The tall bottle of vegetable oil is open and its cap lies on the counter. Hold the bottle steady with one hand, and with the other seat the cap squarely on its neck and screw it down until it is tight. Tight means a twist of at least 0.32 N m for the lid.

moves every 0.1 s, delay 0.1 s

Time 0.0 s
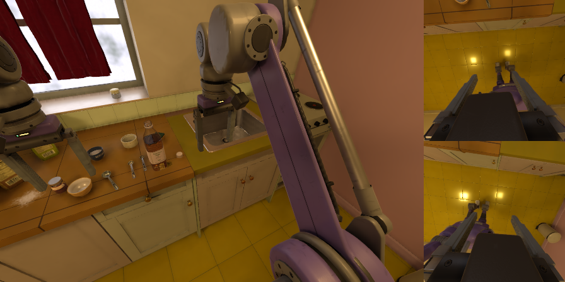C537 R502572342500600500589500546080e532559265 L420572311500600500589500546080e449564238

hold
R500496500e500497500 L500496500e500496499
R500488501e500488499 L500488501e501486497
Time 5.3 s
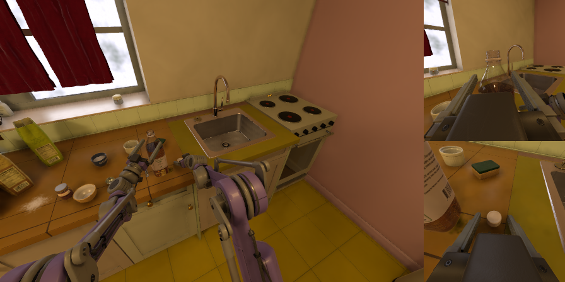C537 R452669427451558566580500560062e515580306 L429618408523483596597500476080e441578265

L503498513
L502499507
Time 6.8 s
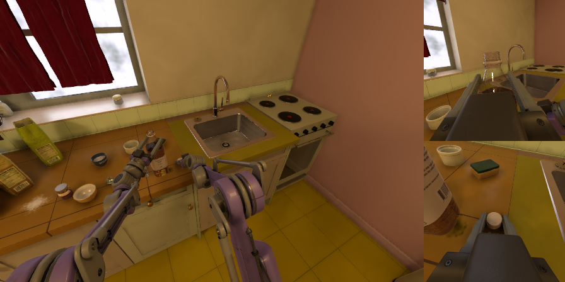C537 R452670428452558566581500559036e514581308 L430618413523483596597501476062e441580268

L500500500500500500504
hold
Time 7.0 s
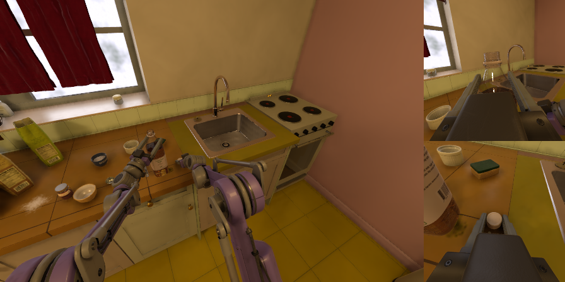C537 R452670428452558566581500559036e514581308 L430618413523483596597500476062e441580268

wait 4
R500486500500498500490
R499471500500496500500
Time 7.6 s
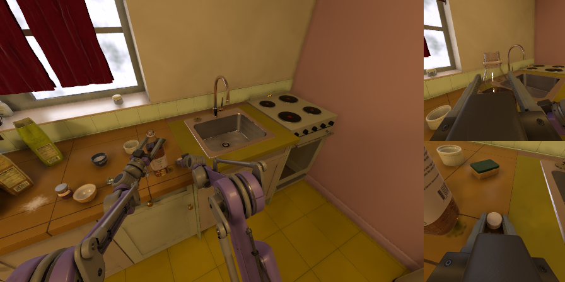C537 R452670428452558566581500559035e514581308 L430617413523483596597501476062e441580268

R497458498500494500500
R495450496500492500500
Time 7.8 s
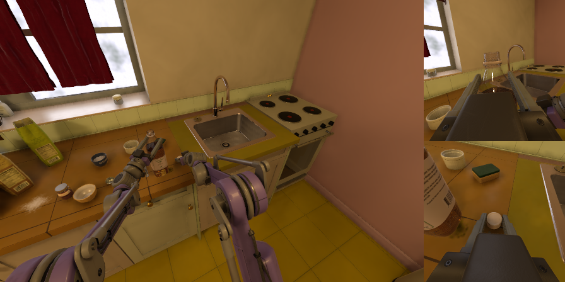C537 R452664428450558565579500561035e516579306 L430617413523483596597501476062e441580268

R492445494500490500500
R490445493501489501500
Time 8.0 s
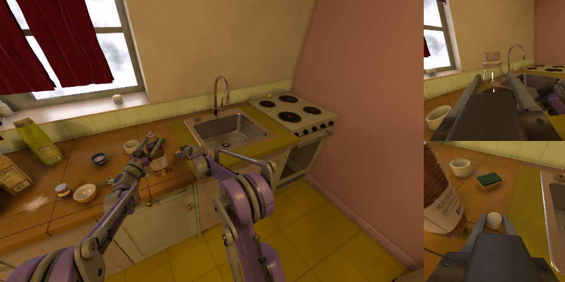C537 R451654428447558562576500565035e517576302 L430617413523483596597501476062e441580268

R490445493501488501500
R491445493500488501500
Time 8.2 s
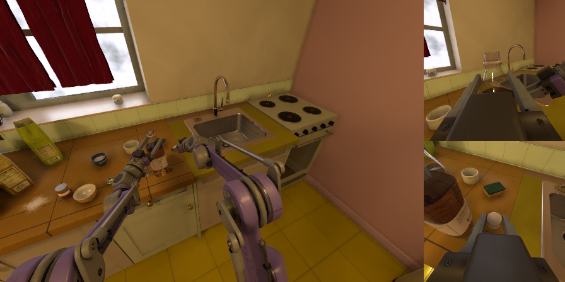C537 R448642426442558557570500571035e519573299 L430618413523483596597501476062e441580268

R491445493500488500500
R490446493501488501500
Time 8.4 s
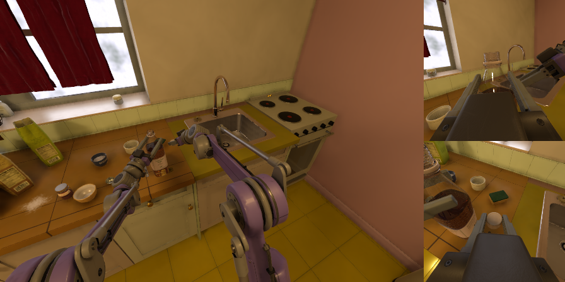C537 R447630425437558552564500577035e520571297 L430617413523483596597501476062e441580268

R489446492501488501500
R487448491500487501500
